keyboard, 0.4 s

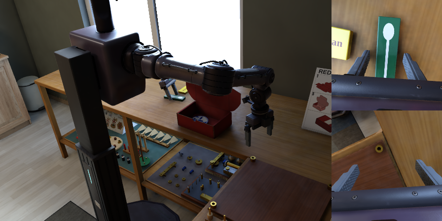R 295 812 1114, 0 100 0, 85 0 52, 110. L -63 923 1791, 27 95 -18, -52 -1 -85, 64. Base. Camera 1723, -6 49 87, 99 12 0

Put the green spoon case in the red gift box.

L> d1 f1 w1
